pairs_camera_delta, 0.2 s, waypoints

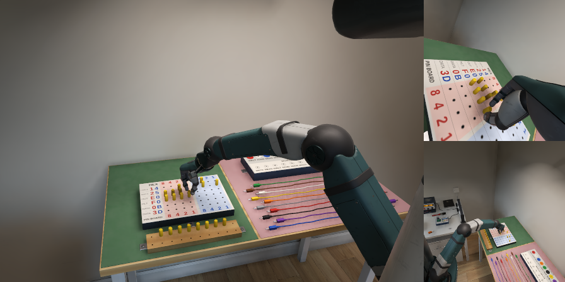R -78 171 1038, -3 89 46, -66 -36 66, 7, tips 15 31 124, 16 61 126, 6 45 62. Camera 692, 3 -89 -45

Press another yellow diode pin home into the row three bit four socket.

position x=+8 y=-5 z=-9 rotation rx=+0.1 ry=-0.2 rz=-0.2 grip=+1 thumb thumb_x=+0 thumb_y=-1 thumb_z=+0 index index_x=+0 index_y=+1 index_z=+0 middle middle_x=+0 middle_y=+0 middle_z=+0
